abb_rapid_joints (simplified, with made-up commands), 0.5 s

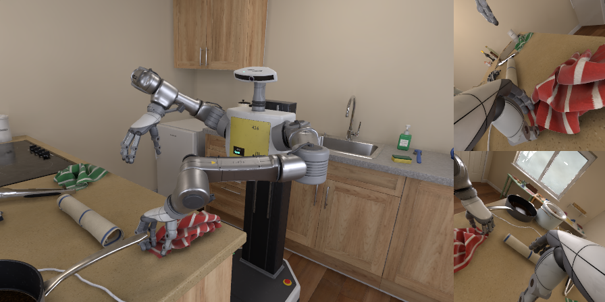R joints 112 58 -88 99 -96 72 -113, 626 -95 1114, 0 0 -100, 100 0 0, 104, tips 9 -10 133, 25 112 135, 7 113 135, -11 114 131. L joints 80 47 -71 76 114 -56 -52, 761 129 927, 15 -3 -99, -7 100 -4, 33, tips 14 -26 134, 25 -75 136, 7 -76 135, -11 -76 131. Torso joints 653. Base. Camera 1162 657 1400, -77 -58 -28, -61 79 4
T_ROB_R: MoveAbsJ [112.1,58.3,-87.6,98.7,-96.1,72.0,-112.8], v10, fine, tool0;
T_ROB_R: g_MoveTo 103.7;
T_ROB_R: Set_thumb [8.7,-10.4,132.9];
T_ROB_R: Set_index [24.7,112.3,134.7];
T_ROB_R: Set_middle [6.7,113.0,135.1];
T_ROB_R: Set_ring [-11.3,113.5,130.9];
T_ROB_L: MoveAbsJ [80.4,47.3,-71.5,75.7,114.4,-55.8,-52.0], v10, fine, tool0;
T_ROB_L: g_MoveTo 33.4;
T_ROB_L: Set_thumb [14.5,-25.7,134.3];
T_ROB_L: Set_index [25.0,-74.8,135.7];
T_ROB_L: Set_middle [6.5,-75.7,135.4];
T_ROB_L: Set_ring [-11.2,-76.0,131.3];
Set_torso [652.7];
Set_base [0.0,0.0,0.0];

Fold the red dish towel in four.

T_ROB_R: MoveAbsJ [112.0,58.2,-87.7,98.5,-96.1,72.0,-112.9], v10, fine, tool0;
T_ROB_R: Set_thumb [8.6,-10.4,133.1];
T_ROB_R: Set_index [24.7,112.2,134.7];
T_ROB_R: Set_middle [6.6,112.8,135.2];
T_ROB_R: Set_ring [-11.2,113.8,131.0];
T_ROB_L: MoveAbsJ [80.2,47.1,-71.5,75.4,114.4,-55.8,-52.2], v10, fine, tool0;
T_ROB_L: g_MoveTo 21.3;
T_ROB_L: Set_thumb [15.5,-32.0,134.3];
T_ROB_L: Set_index [25.0,-67.8,135.6];
T_ROB_L: Set_middle [6.5,-69.1,135.5];
T_ROB_L: Set_ring [-11.2,-69.5,131.3];
Set_base [0.0,0.2,0.0];
